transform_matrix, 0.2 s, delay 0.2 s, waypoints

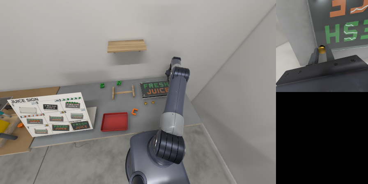R 670 -286 55, 0 -1 -100, -14 99 -1, 24. Base. Head -8 52. Camera 17 142 749, 61 -8 -79, -14 -99 0
matrix: -0.990 -0.140 0.000 0.670 -0.140 0.990 -0.006 -0.286 0.001 -0.006 -1.000 0.055; gripper: 0.024
base: 0.000 0.000 0.000
head: -0.139 0.909

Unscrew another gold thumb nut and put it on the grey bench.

matrix: -0.593 -0.806 0.003 0.670 -0.806 0.593 -0.003 -0.285 0.001 -0.004 -1.000 0.055; gripper: 0.015
head: -0.138 0.909
